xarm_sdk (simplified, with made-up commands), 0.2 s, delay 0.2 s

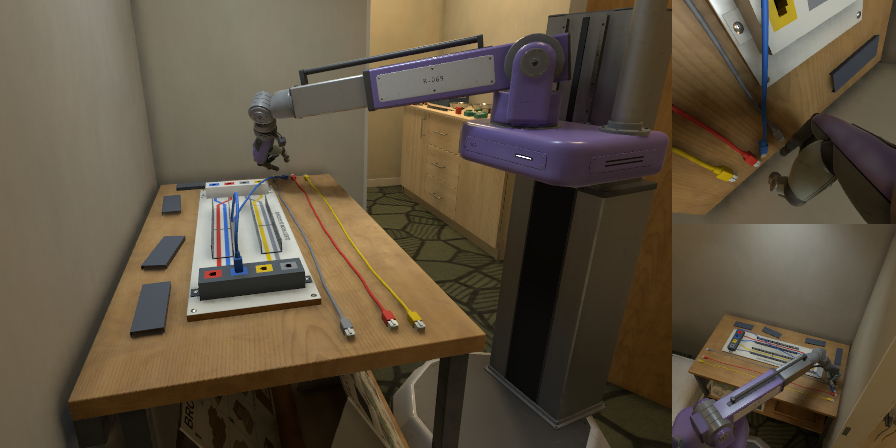R 452 -551 43, -75 -43 -51, 66 -40 -64, 9, tips 15 28 121, 15 70 123, 7 34 82, -8 31 76, -18 32 67. Base. Camera 853 762 349, -38 -86 -35, -91 41 0
arm.set_servo_cartesian([451.6, -551.0, 43.1, -128.5, 35.4, 95.0])
arm.set_gripper_position(85)
arm.move_thumb(15.0, 27.6, 121.5)
arm.move_index(15.4, 70.0, 123.1)
arm.move_middle(6.7, 33.8, 82.4)
arm.move_ring(-8.4, 30.7, 75.6)
arm.move_little(-18.0, 31.6, 67.4)
base.move(0.0, 0.0, 0.0)

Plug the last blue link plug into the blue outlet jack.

arm.set_servo_cartesian([448.6, -552.2, 42.1, -148.6, 44.6, 82.2])
arm.set_gripper_position(84)
arm.move_thumb(15.1, 27.3, 121.5)
arm.move_index(15.4, 67.6, 123.1)
arm.move_middle(5.7, 36.0, 87.2)
arm.move_ring(-8.4, 30.8, 77.0)
arm.move_little(-18.0, 32.5, 70.9)
base.move(0.2, 0.0, 0.0)
